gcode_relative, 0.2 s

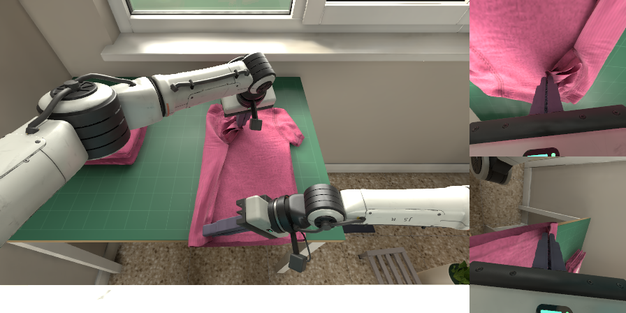R 289 57 784, 0 82 -58, 0 58 82, 3. L 624 -21 796, 38 9 -92, -26 96 -2, 2. Base. Head 0 55. Camera 142 0 1295, 57 0 -82, 0 -100 0

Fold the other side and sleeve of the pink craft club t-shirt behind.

T1 G91 G1 X0.0 Y0.0 Z0.0 A0.0 B0.0 C0.0 S0.0
T2 G91 G1 X0.1 Y-1.6 Z-1.2 A-0.4 B0.2 C-0.1 S0.0
